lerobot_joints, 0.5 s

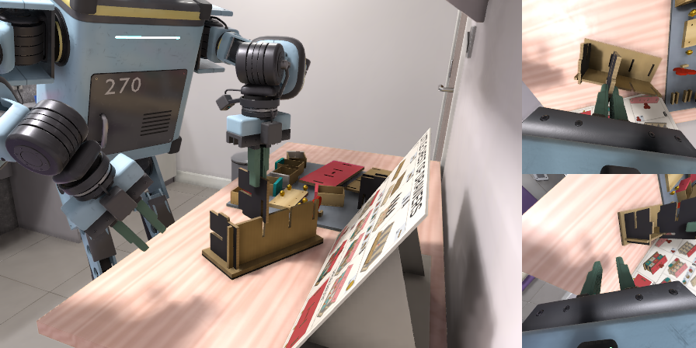R joints 91 57 -78 91 -72 64 -149, 529 -251 125, 5 57 -82, 8 81 58, 26. L joints 100 2 -75 68 72 -99 55, 543 -26 165, 1 0 -100, 14 99 0, 5. Torso joints 445. Base. Camera 1037 -539 426, -65 68 -33, 72 70 3
{"right_j1.pos": 91.2, "right_j2.pos": 56.7, "right_j3.pos": -78.3, "right_j4.pos": 90.8, "right_j5.pos": -71.5, "right_j6.pos": 63.8, "right_j7.pos": -149.4, "right_grip.pos": 24, "left_j1.pos": 99.5, "left_j2.pos": 1.6, "left_j3.pos": -74.6, "left_j4.pos": 67.8, "left_j5.pos": 72.2, "left_j6.pos": -98.6, "left_j7.pos": 55.1, "left_grip.pos": 5, "t1.pos": 444.8, "forward.pos": 0.0, "left.pos": 0.0, "turn_left.pos": 0.0}

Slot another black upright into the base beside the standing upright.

{"right_j1.pos": 91.1, "right_j2.pos": 56.6, "right_j3.pos": -78.3, "right_j4.pos": 90.7, "right_j5.pos": -71.5, "right_j6.pos": 63.8, "right_j7.pos": -149.5, "right_grip.pos": 24, "left_j1.pos": 96.7, "left_j2.pos": 1.6, "left_j3.pos": -77.6, "left_j4.pos": 66.1, "left_j5.pos": 70.9, "left_j6.pos": -94.2, "left_j7.pos": 54.2, "left_grip.pos": 0, "t1.pos": 445.0, "forward.pos": -0.1, "left.pos": -0.1, "turn_left.pos": 0.0}
